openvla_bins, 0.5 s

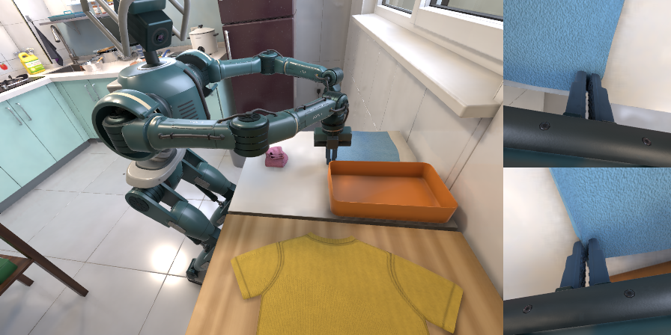R 274 -24 776, 17 78 60, 96 2 -29, 6. L 323 -152 925, 12 87 47, -96 -2 29, 5. Base. Camera 1269, -12 -78 -62

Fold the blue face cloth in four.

88 105 109 128 121 125 17 85 106 111 128 122 126 0 128 128 128
